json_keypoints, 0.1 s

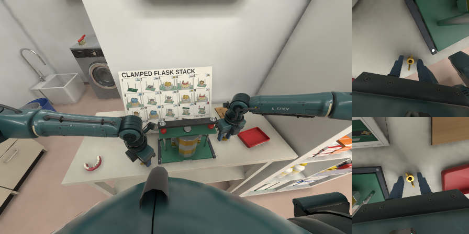R 415 -281 16, 0 -1 -100, 16 -99 1, 36. L 344 91 19, -1 0 -100, -72 -69 0, 36. Base. Head -7 46. Camera 109 -10 501, 69 -9 -72, -12 -99 0
{"right": {"points": [414.9, -280.1, 136.1, 410.7, -253.3, 16.0, 419.7, -308.2, 16.3]}, "left": {"points": [344.6, 91.0, 139.0, 323.6, 71.7, 19.0, 364.3, 110.5, 18.9]}, "base": [0.0, 0.0, 0.000], "head": [-0.124, 0.797]}

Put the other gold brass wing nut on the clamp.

{"right": {"points": [414.6, -280.1, 134.1, 410.7, -253.2, 13.9, 419.6, -308.3, 14.3]}, "left": {"points": [344.7, 91.2, 137.0, 323.9, 71.8, 17.0, 364.6, 110.5, 16.9]}, "base": [-0.2, 0.0, 0.000], "head": [-0.121, 0.797]}
